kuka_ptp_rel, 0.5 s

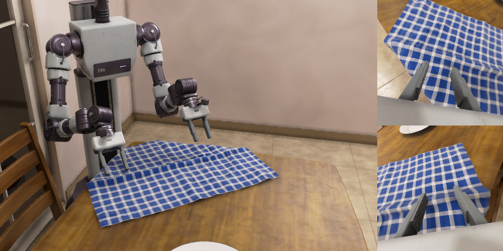R joints 23 17 -15 108 -12 -77 -143, 653 -218 45, 78 -8 -62, -11 -99 -1, 61. L joints 26 0 -10 108 12 -92 -5, 642 153 62, 66 -6 -75, -8 -100 1, 50. Torso joints 603. Camera 1791 -636 813, -76 48 -44, 53 85 0

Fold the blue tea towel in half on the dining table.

L: PTP_REL {A1 0.39, A2 1.11, A3 0.03, A4 -0.90, A5 -8.30, A6 -1.41, A7 9.09}
